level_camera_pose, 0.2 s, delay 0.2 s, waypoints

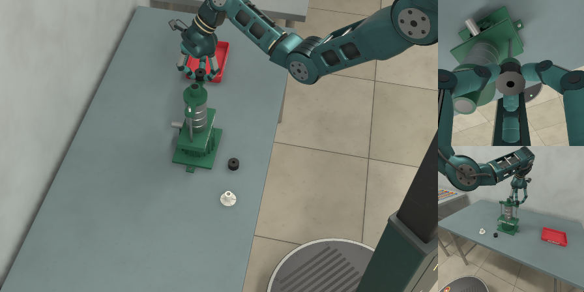R -51 1107 1102, 0 100 0, 94 0 35, 25, tips 0 -21 151, 18 10 151, -18 11 151. Base. Camera 1363, 0 79 61, 100 0 0
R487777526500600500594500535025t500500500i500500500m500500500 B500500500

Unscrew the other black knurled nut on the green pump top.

R487776526499600500511500599010t500528483i465480472m536479472
